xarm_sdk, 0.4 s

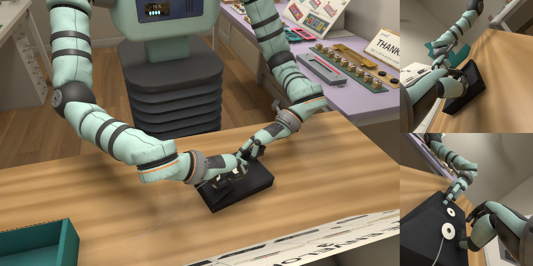R 529 10 822, 1 38 -93, 4 93 38, 11, tips 15 23 90, 14 56 92, 5 37 62. L 462 93 794, 10 -34 -94, -27 90 -35, 0, tips 28 -65 79, 24 -93 102, 5 -34 54. Base. Camera 889 -181 1290, -74 24 -63, 32 95 -2
right.set_servo_cartesian([529.1, 9.6, 822.1, 157.9, -0.2, 177.8])
right.set_gripper_position(114)
right.move_thumb(14.7, 22.8, 90.5)
right.move_index(14.3, 55.9, 91.7)
right.move_middle(5.3, 36.5, 62.1)
left.set_servo_cartesian([462.1, 93.4, 794.1, -159.3, -0.2, -163.5])
left.set_gripper_position(0)
left.move_thumb(27.6, -65.5, 79.2)
left.move_index(24.2, -92.8, 101.8)
left.move_middle(4.6, -34.1, 53.8)
base.move(0.0, 0.0, 0.0)

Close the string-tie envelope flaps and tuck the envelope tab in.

right.set_servo_cartesian([529.1, 10.3, 813.0, 157.8, -0.2, 177.8])
right.set_gripper_position(115)
right.move_thumb(15.0, 22.2, 90.6)
right.move_index(14.2, 56.0, 91.8)
right.move_middle(5.3, 36.5, 62.2)
left.set_servo_cartesian([462.1, 94.3, 792.4, -159.7, -0.2, -163.5])
left.move_thumb(27.6, -65.3, 79.4)
left.move_index(23.2, -86.3, 103.8)
base.move(-0.1, 0.0, 0.0)
